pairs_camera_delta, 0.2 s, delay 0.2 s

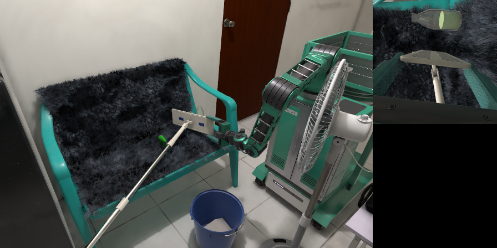R 134 17 1449, -52 -27 81, 4 94 34, 110. Camera 1331, 0 -85 -53

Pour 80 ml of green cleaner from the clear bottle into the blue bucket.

position x=-2 y=-19 z=-9 rotation rx=+13.9 ry=+6.6 rz=-17.9 grip=-20
